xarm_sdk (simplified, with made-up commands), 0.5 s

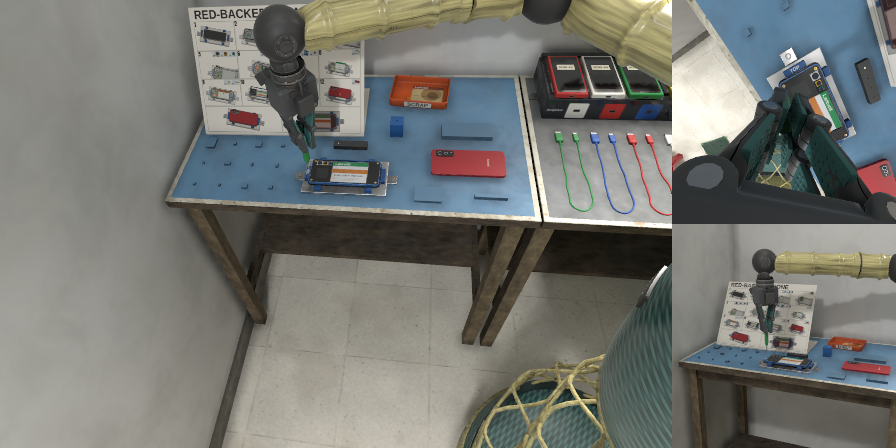R 829 31 972, 0 0 -100, -18 -98 0, 6. Base. Camera 271 425 1585, 46 -37 -81, -72 -69 -9
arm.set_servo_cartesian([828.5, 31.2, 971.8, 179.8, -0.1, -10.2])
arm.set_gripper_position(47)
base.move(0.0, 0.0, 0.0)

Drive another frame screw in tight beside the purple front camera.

arm.set_servo_cartesian([828.5, 31.2, 958.5, 179.7, -0.1, -9.9])
arm.set_gripper_position(0)
